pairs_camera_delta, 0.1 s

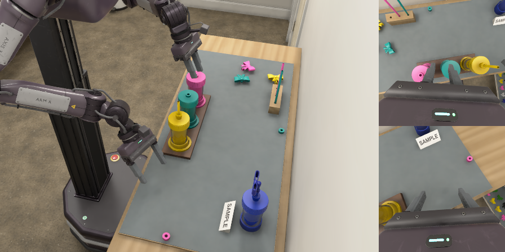R -112 134 1175, 46 82 34, -59 57 -58, 83. L 24 -186 1304, 34 78 52, -47 63 -62, 33. Base. Camera 1823, 1 -71 -71

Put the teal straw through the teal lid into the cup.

R: position x=+0 y=+0 z=+0 | L: position x=+47 y=-22 z=+15 rotation rx=-0.4 ry=-1.2 rz=-3.0 grip=-4 | base forward=+0 left=+0 turn_left=+0.0
